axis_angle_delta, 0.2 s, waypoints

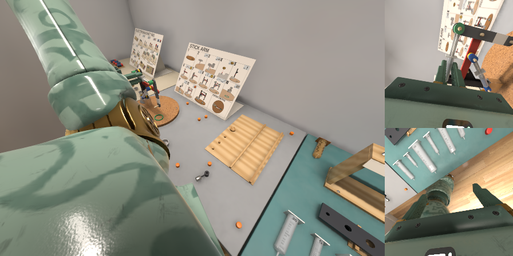R 346 -222 254, 0 0 -100, 0 -100 0, 110. L 174 673 209, 93 36 -4, -5 0 -100, 13. Base. Head 66 46. Camera 161 74 457, 28 64 -72, 91 -41 0

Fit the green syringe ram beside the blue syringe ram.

right position: 0.0 0.0 0.0
left position: 0.6 0.2 0.0; rotation: -0.96 -0.10 -0.26 0.2; gripper: 0.1
base: 0.0 0.0 0.0
